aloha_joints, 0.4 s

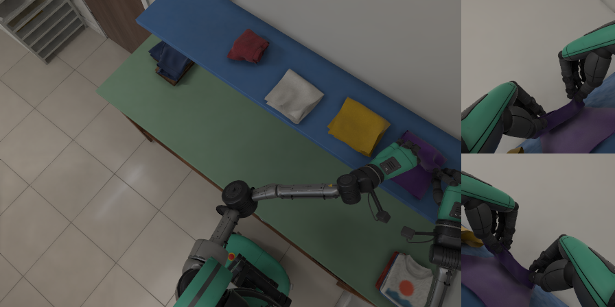R joints 63 36 -34 97 34 -38 24, 677 -129 493, 76 30 -58, 53 22 82, 0, tips 15 36 126, 22 49 125, 3 49 126, -12 47 122, -28 49 109. L joints 70 14 -46 89 8 -45 41, 676 -43 495, 76 -31 -57, -53 22 -82, 0, tips 15 -37 125, 21 -51 126, 3 -49 126, -13 -47 122, -28 -49 110. Torso joints 303. Base. Camera 214 239 1219, 21 17 -96, 61 -80 0
[1.230, 0.249, -0.801, 1.552, 0.148, -0.790, 0.720, 0.00, 0.015, -0.037, 0.125, 0.021, -0.051, 0.126, 0.003, -0.049, 0.126, -0.013, -0.047, 0.122, -0.028, -0.049, 0.110, 1.097, 0.629, -0.593, 1.694, 0.598, -0.665, 0.418, 0.00, 0.015, 0.036, 0.126, 0.022, 0.049, 0.125, 0.003, 0.049, 0.126, -0.012, 0.047, 0.122, -0.028, 0.049, 0.109, 0.303, 0.000, 0.000, 0.000]

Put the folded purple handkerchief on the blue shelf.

[1.156, 0.278, -0.794, 1.685, 0.086, -0.838, 0.751, 0.00, 0.017, -0.059, 0.117, 0.020, -0.038, 0.121, 0.004, -0.042, 0.122, -0.013, -0.047, 0.122, -0.028, -0.050, 0.110, 1.002, 0.672, -0.546, 1.824, 0.545, -0.677, 0.480, 0.00, 0.015, 0.048, 0.122, 0.021, 0.043, 0.123, 0.004, 0.045, 0.124, -0.012, 0.047, 0.122, -0.028, 0.049, 0.109, 0.303, 0.000, 0.000, 0.000]
